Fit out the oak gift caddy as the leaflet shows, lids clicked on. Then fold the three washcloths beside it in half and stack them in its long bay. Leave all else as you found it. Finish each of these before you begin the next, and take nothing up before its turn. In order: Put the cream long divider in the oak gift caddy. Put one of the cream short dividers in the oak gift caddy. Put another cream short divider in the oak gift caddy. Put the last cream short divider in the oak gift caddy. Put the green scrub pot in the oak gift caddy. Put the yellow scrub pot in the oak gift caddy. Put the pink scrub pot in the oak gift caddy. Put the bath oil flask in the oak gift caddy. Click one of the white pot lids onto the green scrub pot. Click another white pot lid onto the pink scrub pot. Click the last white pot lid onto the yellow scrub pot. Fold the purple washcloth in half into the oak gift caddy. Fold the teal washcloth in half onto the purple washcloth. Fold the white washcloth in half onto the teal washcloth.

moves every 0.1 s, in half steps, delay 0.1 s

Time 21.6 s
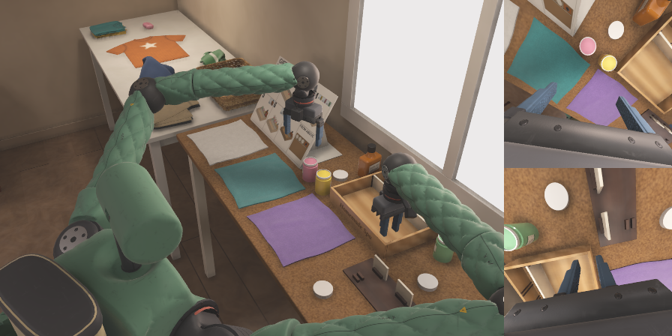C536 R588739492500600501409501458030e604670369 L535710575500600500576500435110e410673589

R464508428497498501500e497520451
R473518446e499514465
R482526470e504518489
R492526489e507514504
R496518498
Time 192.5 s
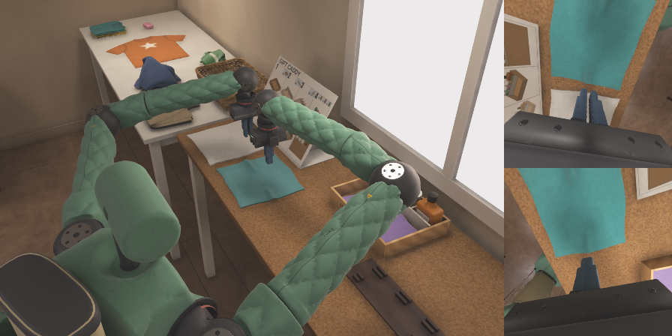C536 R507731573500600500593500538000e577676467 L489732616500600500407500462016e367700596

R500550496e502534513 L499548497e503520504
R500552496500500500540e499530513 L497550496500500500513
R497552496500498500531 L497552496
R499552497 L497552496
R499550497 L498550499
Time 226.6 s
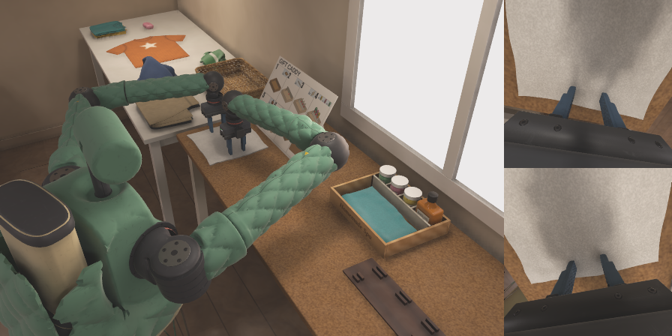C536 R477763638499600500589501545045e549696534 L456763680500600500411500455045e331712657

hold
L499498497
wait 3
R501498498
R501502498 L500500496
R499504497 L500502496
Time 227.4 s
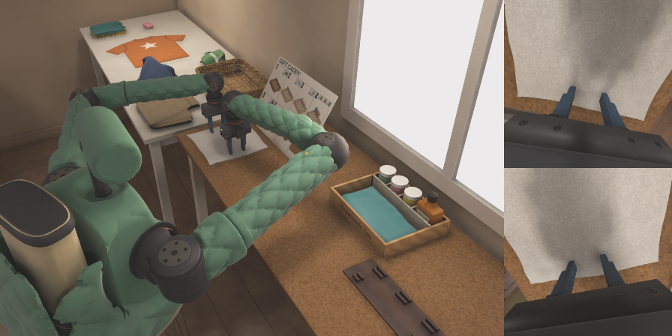C536 R477763638499600500589501545045e549696534 L456763680500600500411500455045e331712657

R499504497 L499502497
R499502497 L501502498500500500497
R499504497
L501502498
hold
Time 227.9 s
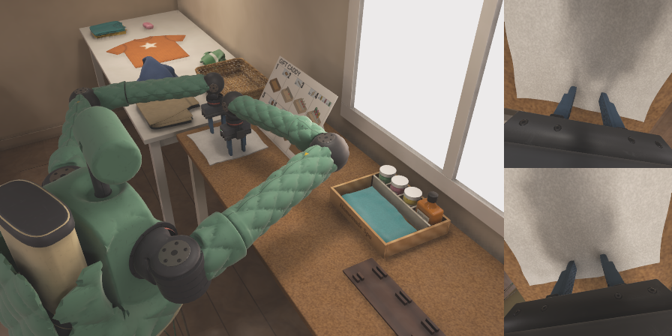C536 R477764638499600500589500545045e549697534 L456764680500600500411500455043e331712657

R499504497500500500494 L499502497502500501496
hold
hold
hold
R499502497500500500494 L499502497499500502494
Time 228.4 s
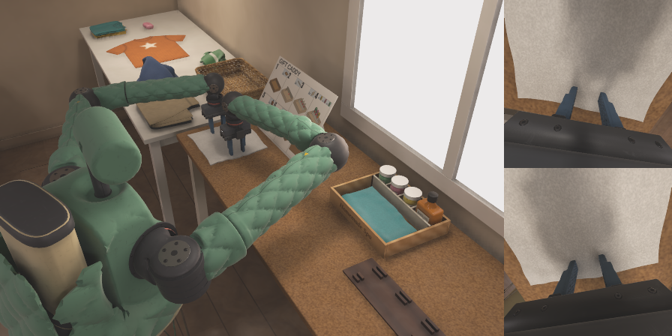C536 R477764638500600500589500545040e548697534 L456764680500600501411500455040e332712657

hold
hold
hold
R499504497500500500494 L501502498500500500495
hold
R502502496
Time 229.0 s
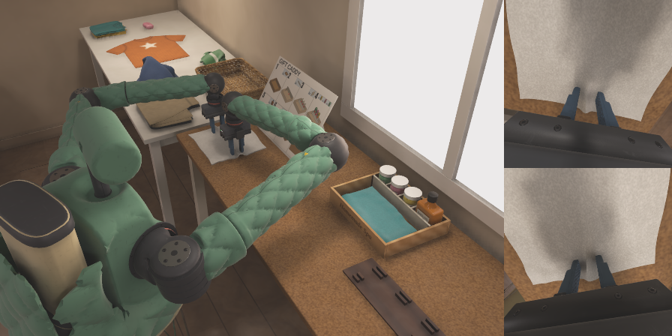C536 R477764638500600500589500545030e548697534 L456764680500600500411500455030e332712657

hold
R499504497500500500495 L499502497500500500494
hold
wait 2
R500502496500502500494 L499502497500500500494
hold
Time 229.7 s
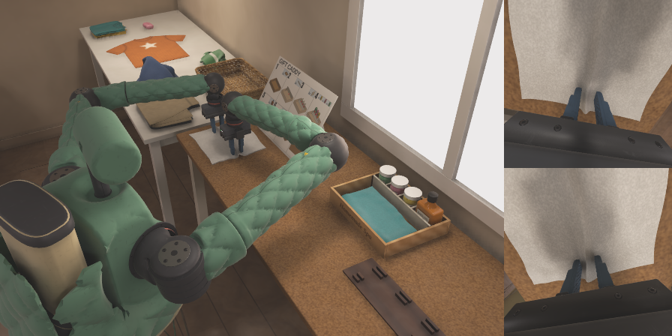C536 R477764638500600500589500545025e548697534 L456764680500600500411500455025e332712657

R502504496500500500500
hold
R501502498500500500494 L499502497500500500494
hold
R499504497
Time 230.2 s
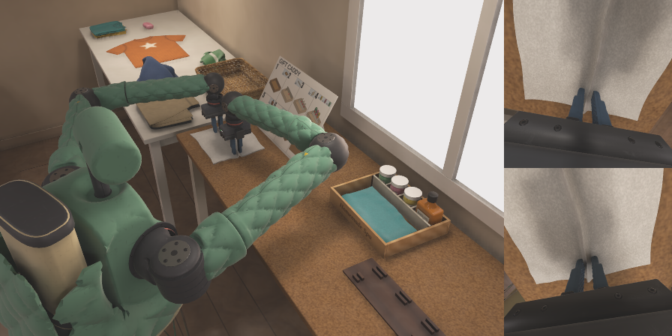C536 R477764638500600500589500545015e548697534 L456764680500600500411500455014e332713657

hold
R500504496500500500495 L499504497500500500495
hold
L499502497
hold
R501504498500500500497 L499502497499500502497
hold
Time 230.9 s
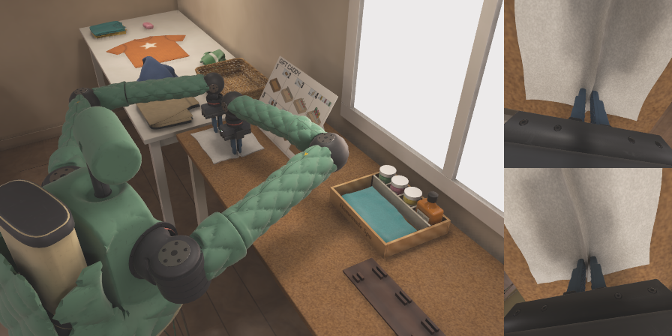C536 R477764638500600500589500545010e548697534 L456764680500600500411500455010e332713657

hold
R502502496
hold
R501504498
hold
hold
L499504497
hold
L499502497
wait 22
L499504497
hold
L499502497
hold
hold
hold
hold
hold
hold
hold
hold
hold
hold
hold
hold
hold
hold
hold
hold
hold
hold
hold
L499504497
hold
L499502497
hold
hold
R502494496 L499494497
R502484496 L499484497
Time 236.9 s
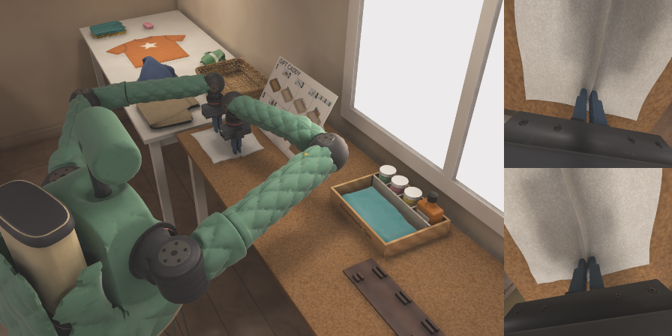C536 R477764638500600500589500545007e548697534 L456764680500600500411500455006e332713657

R501472498 L499472497
R499460497 L500458496
R498452495500500500500 L500450496
R500450496 L499448497
R501450498e490482506 L499448497
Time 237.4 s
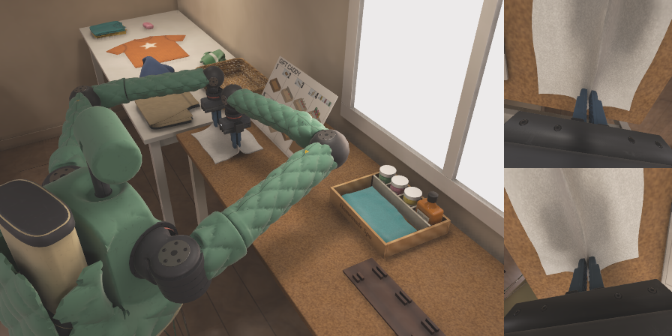C536 R477756638500600500589500545006e548694533 L456756680500600500411500455006e332710657

R501450498e489482508 L501450498
R499448497e490482506 L501450498
R499448497 L499448497
R500450496 L499446497e513482501
R502448496 L499446497
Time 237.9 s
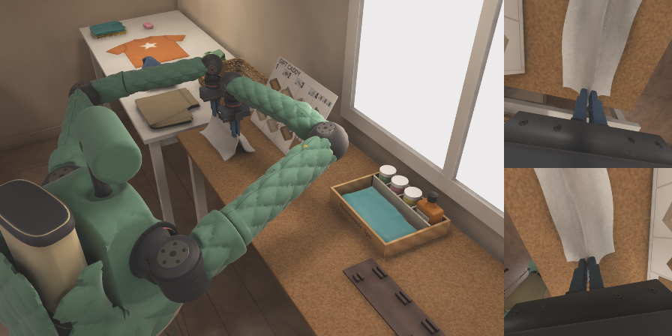C536 R477744638500600500589500545006e547687533 L456744680500600500411500455006e333706657

R501448498 L502448496
R502448496 L503450495
R508444486e494478499 L509442487
R516438475 L517438477
R527442460 L527442460
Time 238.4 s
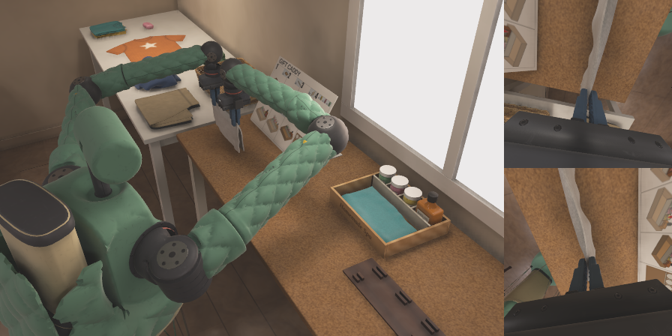C536 R478730637500600500589500545006e547681531 L457730679500600499411500455006e335701657

R532458449 L532456449e538482502
R539474442 L540472440e538486502
R539488437 L538486439500502500500e539494503
R537494436498502499500 L539494437e541500504
R538494434 L538494434e544498503
